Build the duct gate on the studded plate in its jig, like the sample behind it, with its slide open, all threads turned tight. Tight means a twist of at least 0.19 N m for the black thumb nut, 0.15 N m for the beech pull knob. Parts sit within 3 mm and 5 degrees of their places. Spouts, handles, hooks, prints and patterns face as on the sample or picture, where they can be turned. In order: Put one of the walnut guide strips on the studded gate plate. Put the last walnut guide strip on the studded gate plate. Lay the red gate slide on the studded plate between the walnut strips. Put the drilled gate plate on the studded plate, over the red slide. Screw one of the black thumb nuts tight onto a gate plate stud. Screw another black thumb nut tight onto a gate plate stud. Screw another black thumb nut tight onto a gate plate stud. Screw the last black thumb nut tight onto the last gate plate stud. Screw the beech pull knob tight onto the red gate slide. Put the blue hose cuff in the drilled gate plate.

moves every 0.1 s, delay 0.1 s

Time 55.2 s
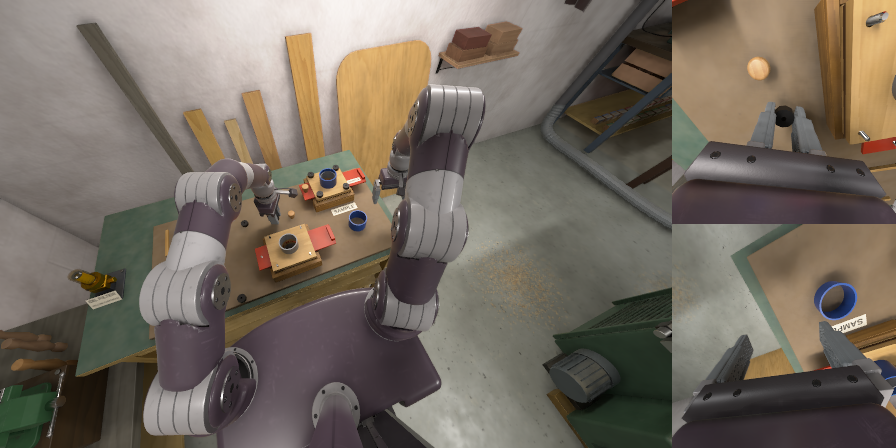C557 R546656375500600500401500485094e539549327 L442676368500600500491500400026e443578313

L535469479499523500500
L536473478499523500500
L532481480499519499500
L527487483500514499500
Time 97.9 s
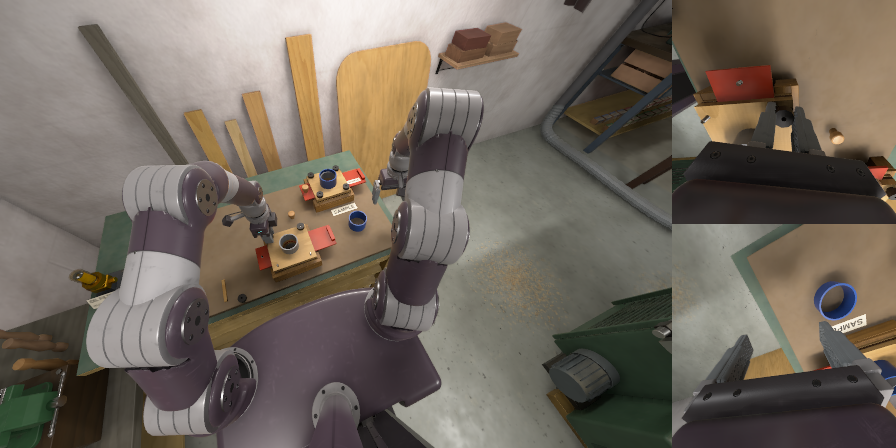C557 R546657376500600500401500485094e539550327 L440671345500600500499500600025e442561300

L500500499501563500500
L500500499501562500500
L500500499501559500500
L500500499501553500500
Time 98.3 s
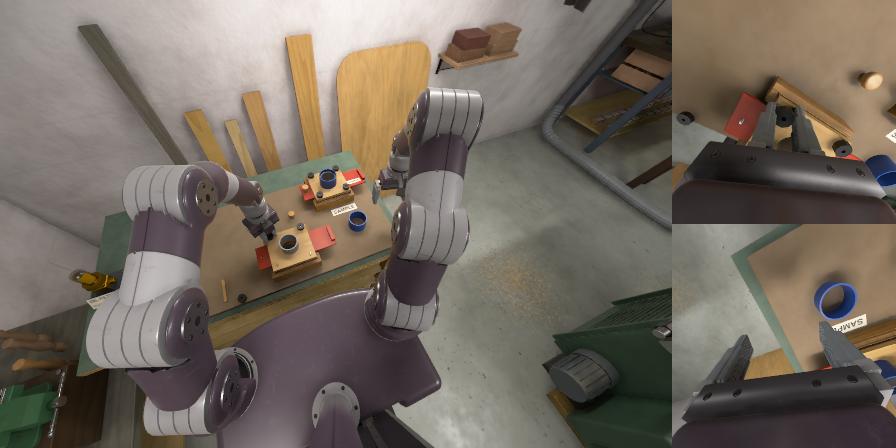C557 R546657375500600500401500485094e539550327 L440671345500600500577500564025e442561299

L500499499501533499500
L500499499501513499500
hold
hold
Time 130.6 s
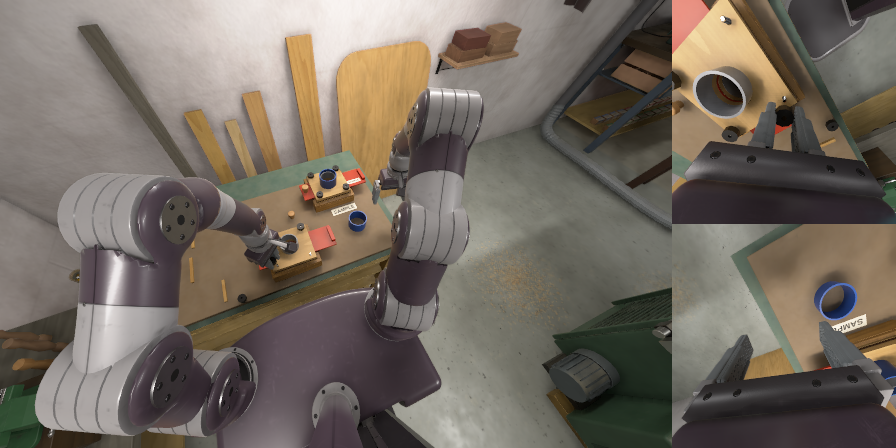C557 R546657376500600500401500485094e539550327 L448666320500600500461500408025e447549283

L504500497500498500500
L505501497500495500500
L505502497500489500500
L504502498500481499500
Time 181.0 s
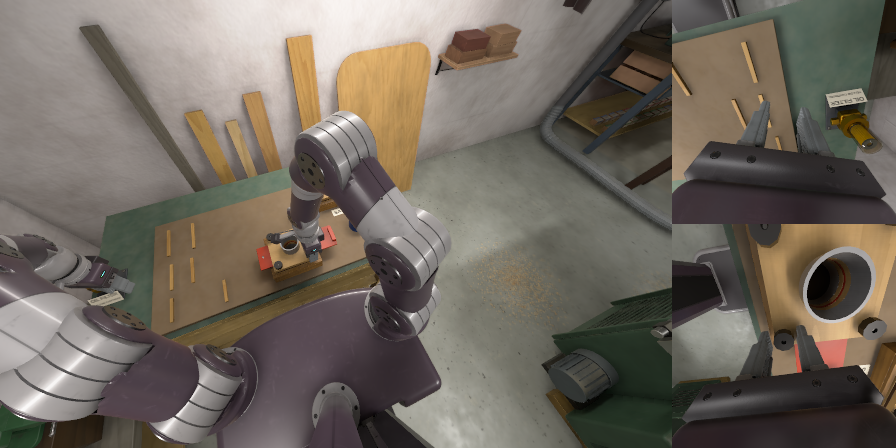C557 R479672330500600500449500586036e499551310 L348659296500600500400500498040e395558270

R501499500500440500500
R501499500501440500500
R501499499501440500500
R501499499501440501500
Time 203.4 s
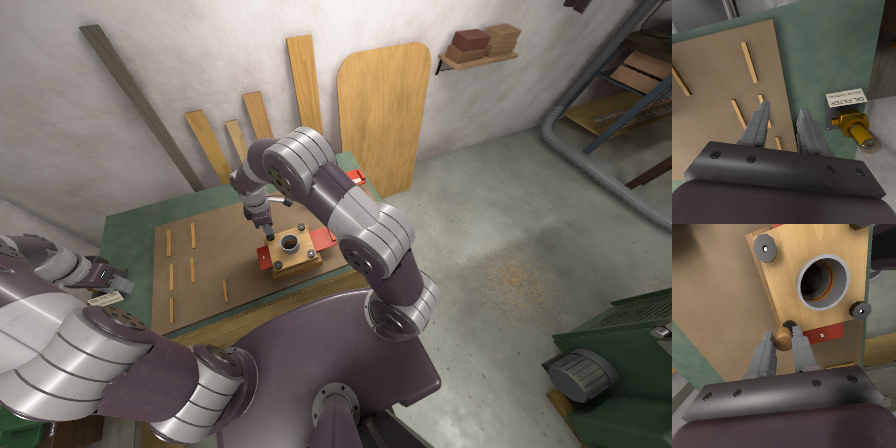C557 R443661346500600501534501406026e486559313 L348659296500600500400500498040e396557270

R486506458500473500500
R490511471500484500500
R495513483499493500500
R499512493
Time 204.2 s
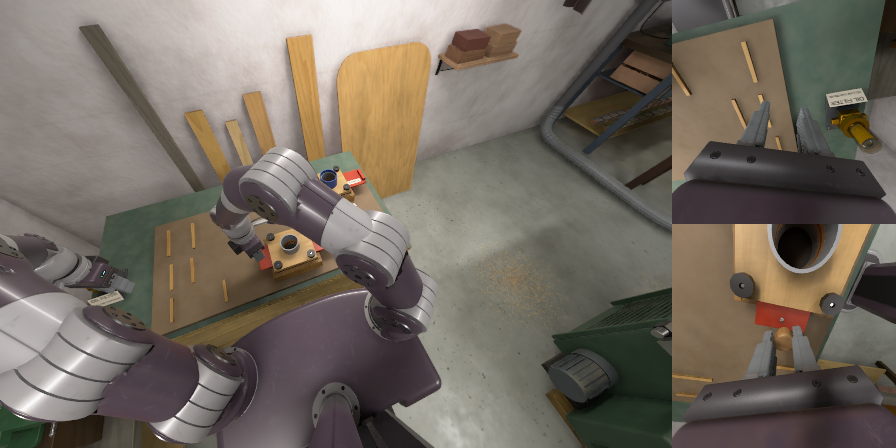C557 R437668327501600500569499428026e480560305 L348659296500600500400500498040e396557270

hold
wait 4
R502499500
R504500502
R505500504500498500500
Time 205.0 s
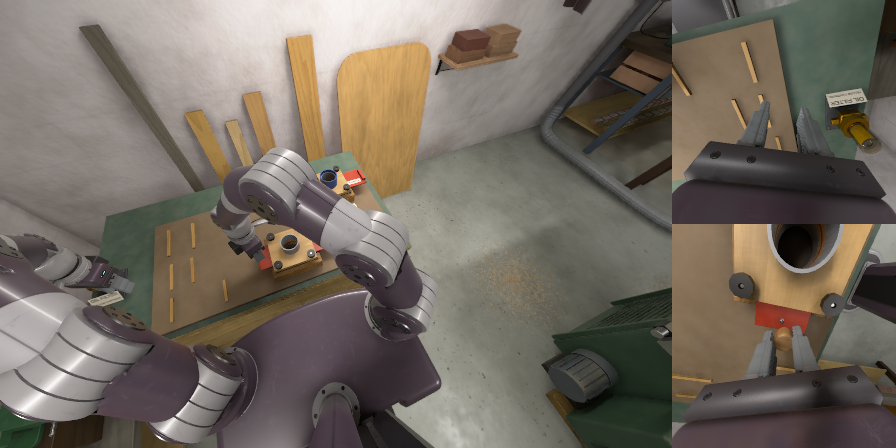C557 R437668327501600500569500427026e480561305 L348659296500600500400500498040e396557270

R505500504500495500500
R505501504501490500500
R504502503501483500500
R503502502500474500500
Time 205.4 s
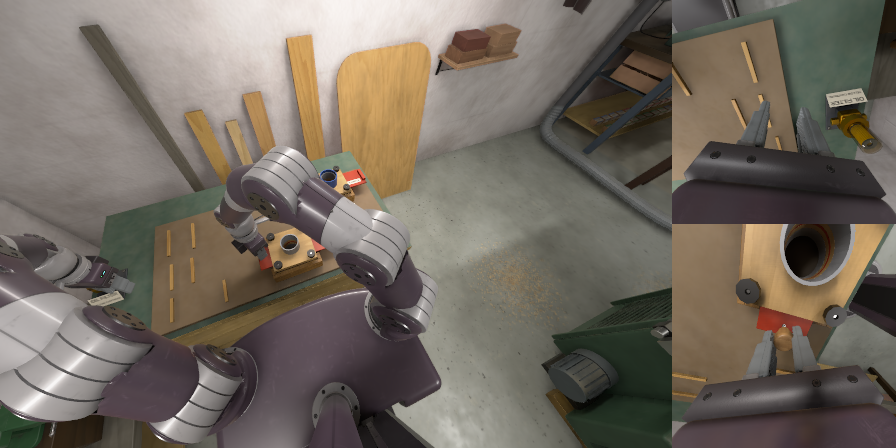C557 R438669329501600500576500435026e480561306 L348659296500600500400500498040e396557270

R502502501500464500500
R502502500501457501500
R501502499501453501500
R501501499501451500500
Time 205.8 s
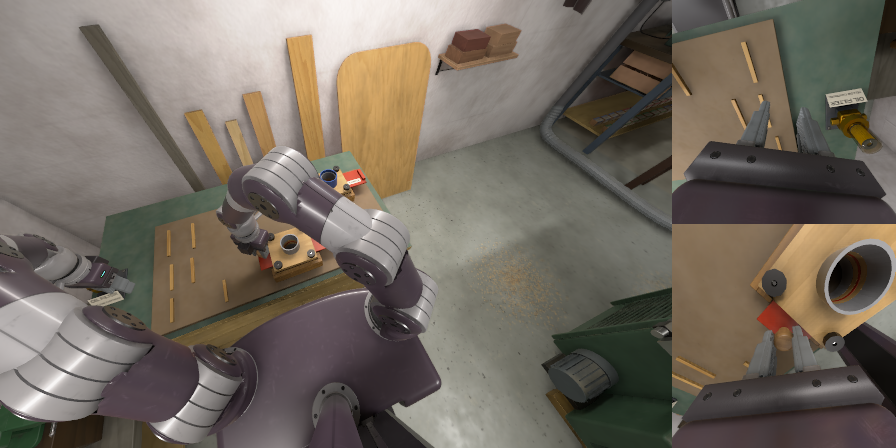C557 R439670330500600501599500483026e480561306 L348659296500600500400500498040e396557270

R501501499500451500500
R501501499500452500500
R502502500500457500500
R502502500501467500500
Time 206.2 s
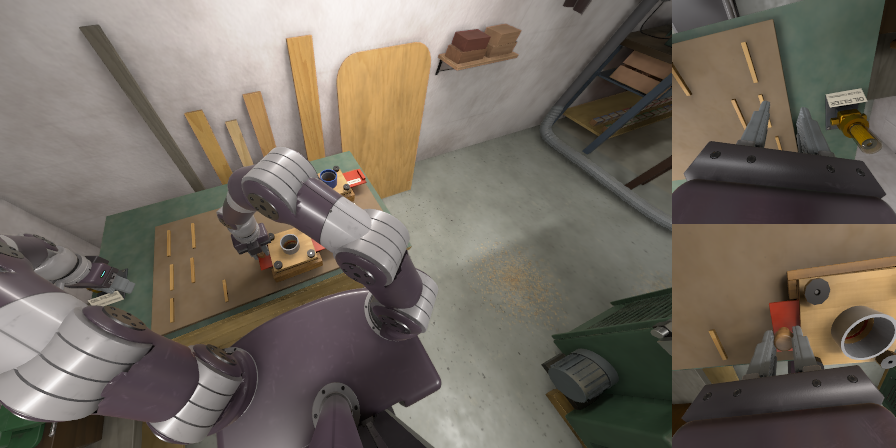C557 R438671330500600501587500550026e480562307 L348659296500600500400500498040e396557270

R501503500500482500500
R501503499
R501503499500499501500
R501502499
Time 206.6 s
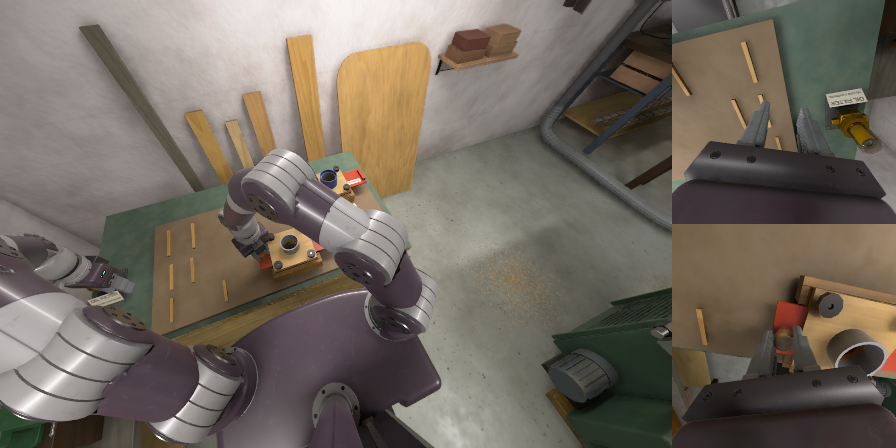C557 R439672330500600501573499569026e479563307 L348659296500600500400500498040e396557270

hold
hold
R501502499499522501500
R501502499499544501500
R501502499499557501500
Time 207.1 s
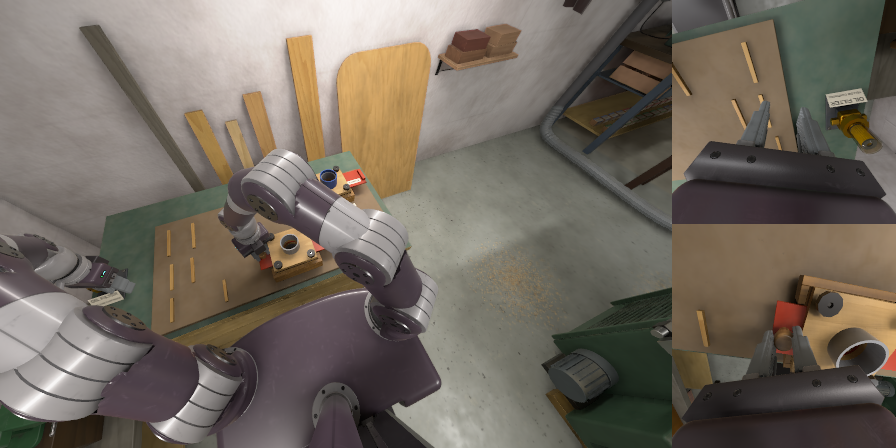C557 R438672330500600501579499561026e479563307 L348659296500600500400500498040e395558270

R501502499499561502500
R501501499499563502500
R501501499499564502500
R501501499500564502500
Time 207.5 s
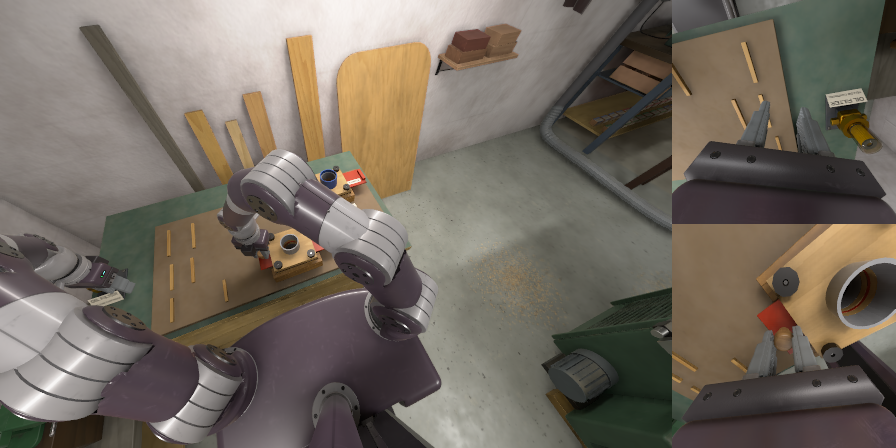C557 R439672330501600501598499482026e479563307 L348659296500600500400500498040e396558270

R501501500500563502500
R501500500500563502500
R501500500500564502500
R500500500500564502500
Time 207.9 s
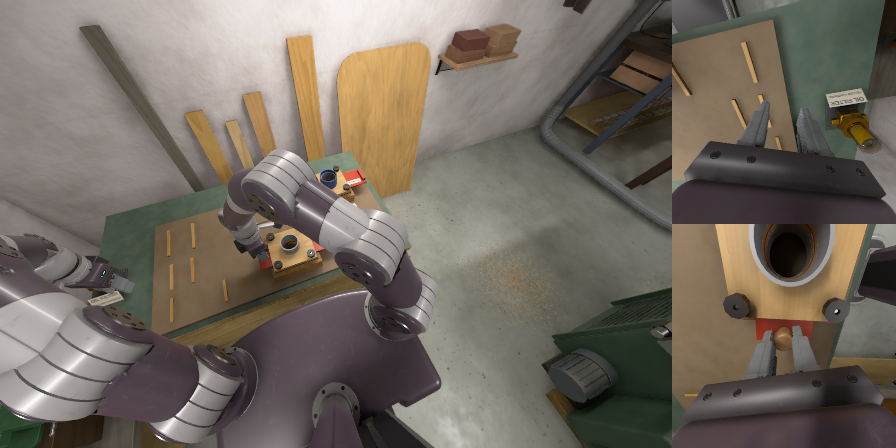C557 R439672330501600501547500412026e479563307 L348659296500600500400500498040e396557270

R500501500500564501500
R500501500500563501500
R501500499500564501500
R501500499500563501500
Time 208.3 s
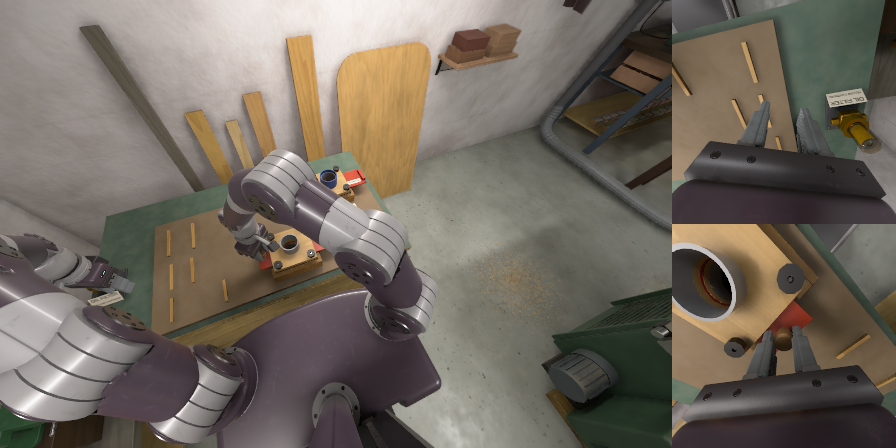C557 R438672330501600500460501408026e479563307 L348658296500600500400500498040e395557270

R501500500500563501500
R501500500500563501500
R501500500500563501500
R501500499500563501500
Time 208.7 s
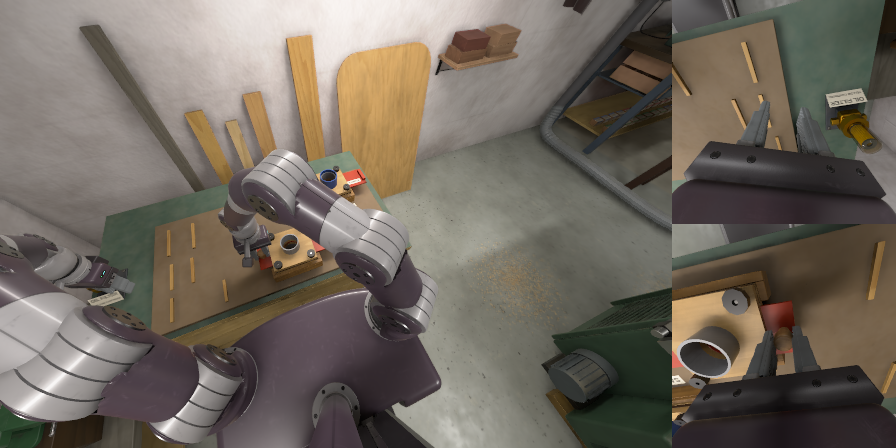C557 R438672330500600501403500474026e479563307 L348659296500600500400500498040e396557270

R501500499500563501500
R501500500500562501500
R501500500500563502500
R501500500500563502500
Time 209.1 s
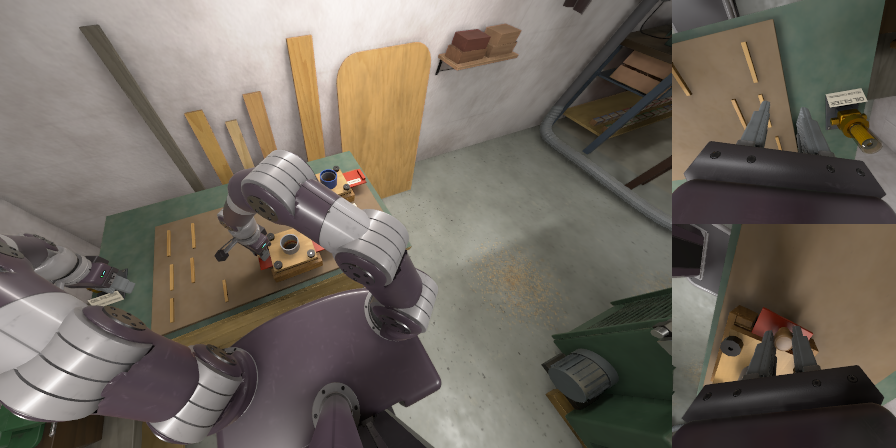C557 R438672330501600501420500560026e479563307 L348659296500600500400500498040e396557270

R501500499500562502500
R501500499500559501500
R501500499500552501500
R501500500500532501500
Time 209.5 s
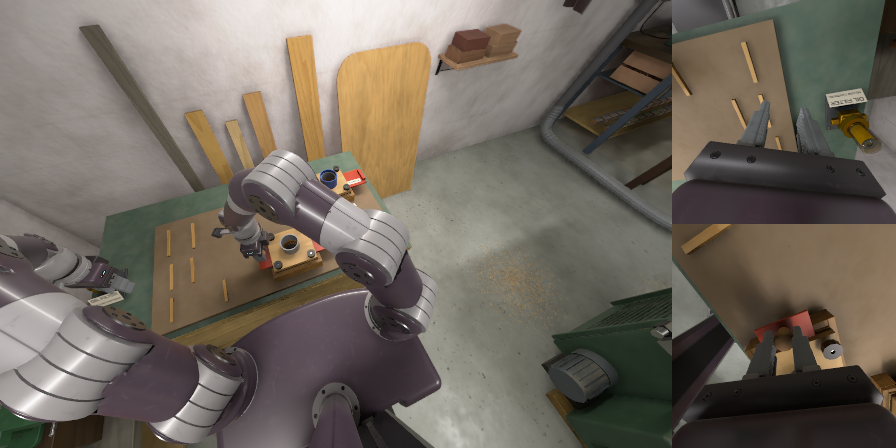C557 R438672330500600501495499600026e479563307 L348659296500600500400500498040e396557270

R501500500500513501500
hold
hold
R501500499500482500510
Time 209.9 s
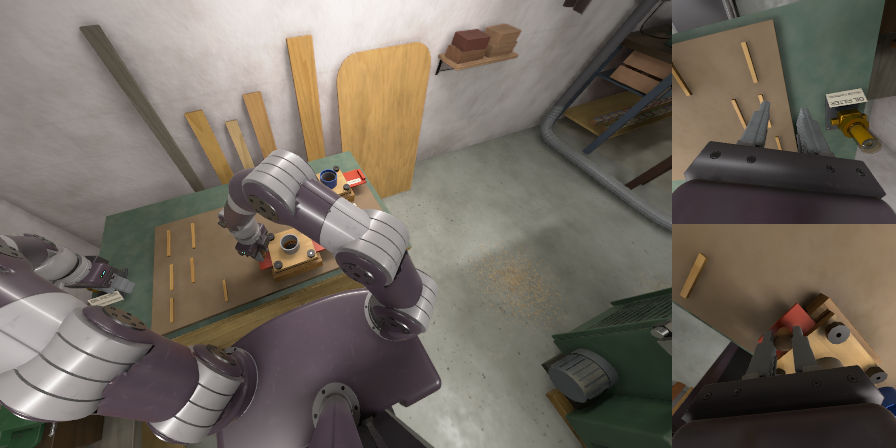C557 R438672330500600501524499597026e479563307 L348659296500600500400500498040e396557270

R501500499500464500500
R502500500501452500500
R502499500501445500500
R501499499501441500500
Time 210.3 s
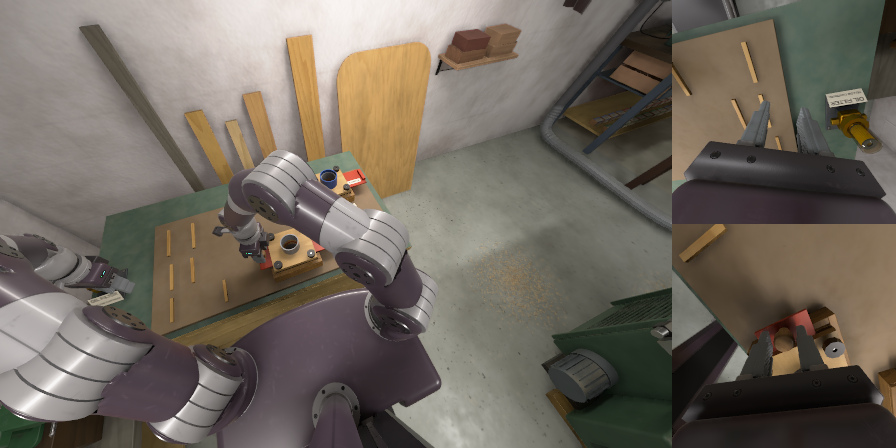C557 R438673330500600501482499598036e479563307 L348659296500600500400500498040e396557270

R501499499500440500500
R501499500500439500500
R501499500500440500500
R501499500501441500500
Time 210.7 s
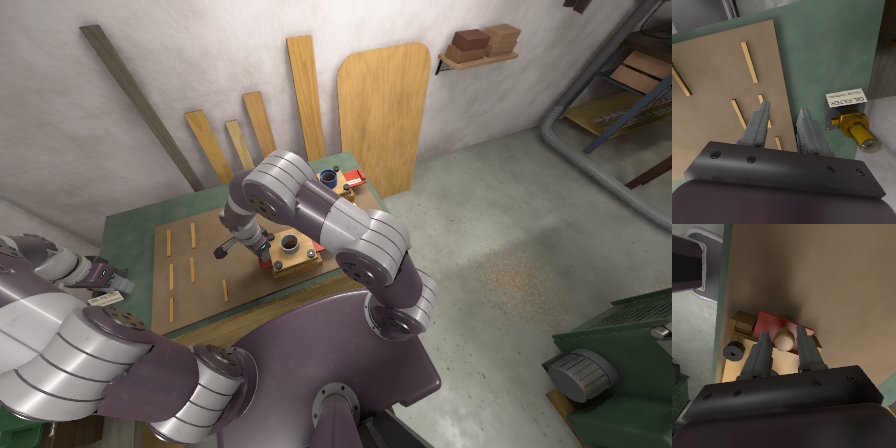C557 R438673330500600501414499551036e479563307 L348659296500600500400500498040e396557270

R502499499501440500500
R502499499501440499500
R501499499501441499500
R501499500500441500500
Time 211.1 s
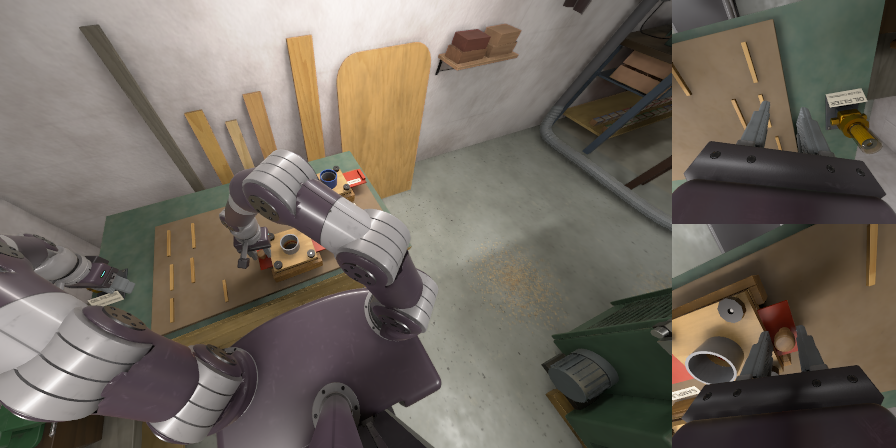C557 R439673330500600501405500468036e479563307 L348659296500600500400500498040e396557270

R501500500500440500500
R501500500501441499500
R501499499501441499500
R501499499501440500500
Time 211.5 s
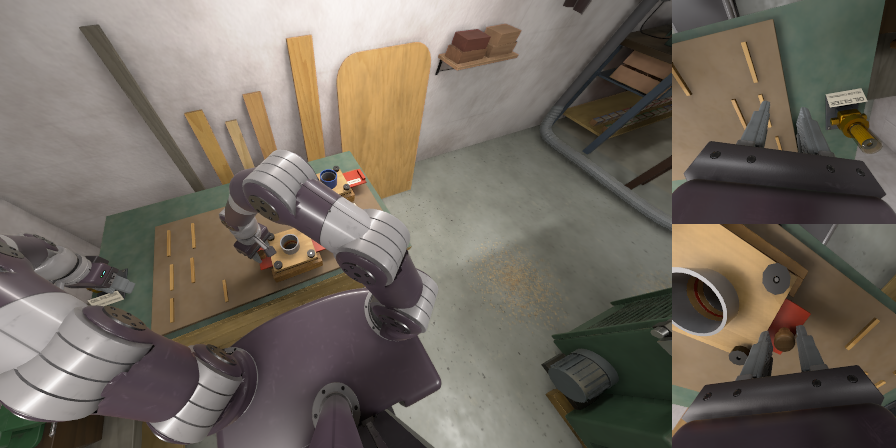C557 R438673330500600501462501407036e479563307 L348659296500600500400500498040e396557270

R501499500501440500500
R502499500501440500500
R502499499500441499500
R501499499500440499500
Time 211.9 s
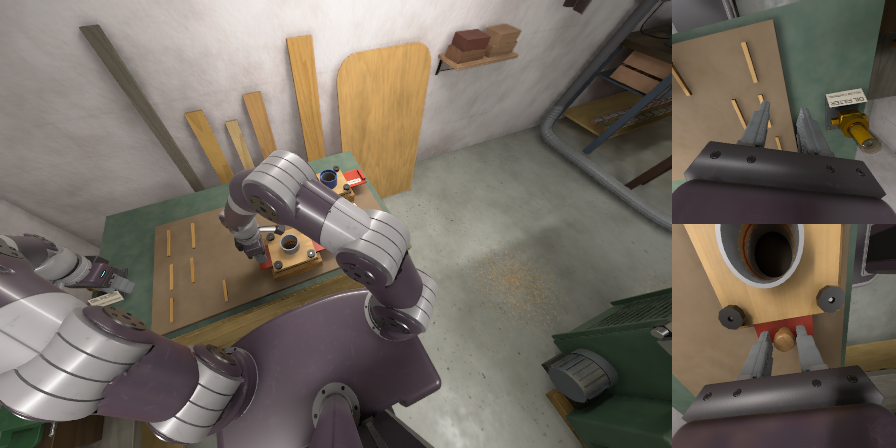C557 R438673330500600501546501411036e479563307 L348659296500600500400500498040e396557270

R501499500501440500500
R501499500501440500500
R502499499501441500500
R501499499500441500500
